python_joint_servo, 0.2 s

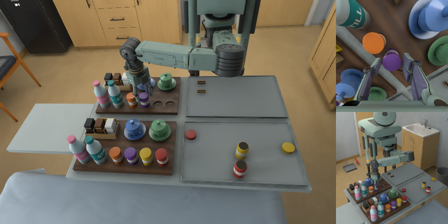R joints -12 107 84 115 72 88 22, 518 -320 86, 0 0 -100, -82 58 0, 53. Torso joints 602. Base. Camera 1206 -3 804, -63 -19 -76, -18 98 -10
arm.servo_j([-0.213, 1.870, 1.461, 2.002, 1.250, 1.543, 0.384])
arm.gripper.move(0.053)
torso.move(0.602)
base.move(0.000, 0.000, 0.000)

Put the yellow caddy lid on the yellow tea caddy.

arm.servo_j([-0.216, 1.882, 1.442, 1.994, 1.231, 1.557, 0.389])
